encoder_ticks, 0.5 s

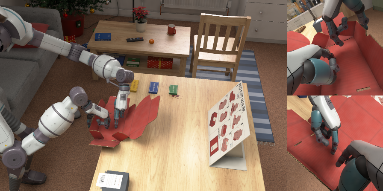R joints 45 14 -29 118 11 -101 24, 623 -43 822, -14 -3 -99, 97 17 -14, 51, tips 22 9 153, 21 106 155, 8 54 93. L joints 68 34 -48 87 83 -70 -43, 713 82 778, -10 -8 -99, -22 97 -6, 0, tips 44 -95 117, 40 -136 150, 7 -50 80. Torso joints 451. Base. Camera 1028 -1320 2161, -9 76 -64, 99 13 2
2561,2204,1723,3396,2178,900,2323,51,22,9,153,21,106,155,8,54,93,2820,2435,1502,3043,2991,1252,1561,0,44,-95,117,40,-136,150,7,-50,80,451,0,0,2048

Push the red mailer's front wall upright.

2557,2202,1722,3336,2173,961,2312,50,21,9,153,21,106,155,8,54,92,2836,2431,1478,3041,2953,1232,1594,0,45,-96,117,36,-117,155,7,-50,80,450,0,0,2048
